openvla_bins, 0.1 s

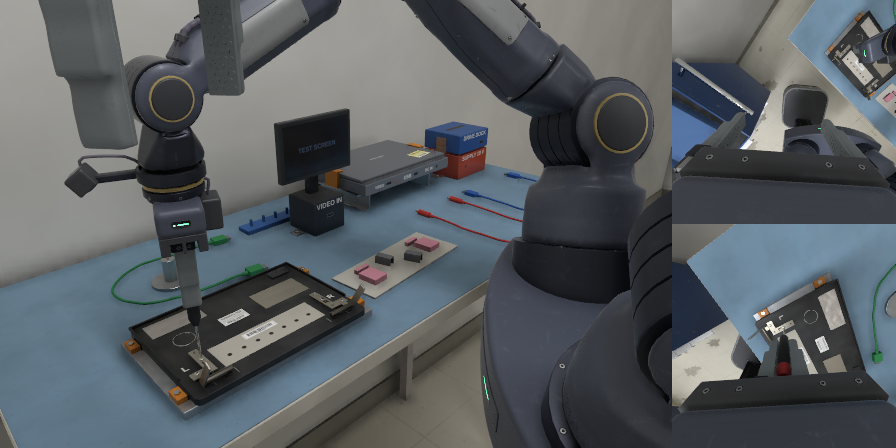R -167 77 603, 2 91 41, -34 -38 86, 15. L -80 -67 264, 3 91 40, 21 -40 89, 110. Base. Camera 435, -2 -91 -40

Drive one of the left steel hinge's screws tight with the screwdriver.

128 129 128 128 131 130 0 128 128 128 128 128 128 255 128 128 128
